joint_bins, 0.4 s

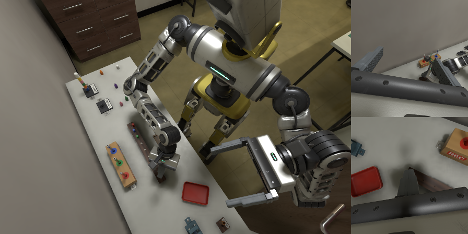R joints 51 14 -72 102 -153 83 54, 459 45 894, 50 22 -84, 39 -92 -1, 0. L joints 41 48 10 143 -103 86 5, 383 189 1244, 77 -56 -31, -64 -71 -30, 110. Torso joints 442. Base. Camera 499 133 1634, -34 -27 -90, -67 74 3

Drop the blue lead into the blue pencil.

142 125 141 141 142 155 133 0 128 128 128 128 128 128 128 255 128 128 128 128
